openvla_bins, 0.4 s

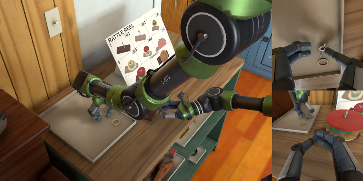R 101 83 1212, -85 3 52, 40 -61 69, 0, tips 0 -3 145, 12 5 147, -12 5 146. L -141 109 1265, 0 74 67, 85 -36 40, 32, tips 0 25 129, 12 -23 130, -12 -23 130. Base. Camera 941, 0 -75 -67

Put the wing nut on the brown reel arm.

128 128 128 128 128 128 0 128 128 128 128 128 128 128 128 128 135 130 135 128 130 132 65 128 128 128 128 128 128 128 128 128 128 128 128
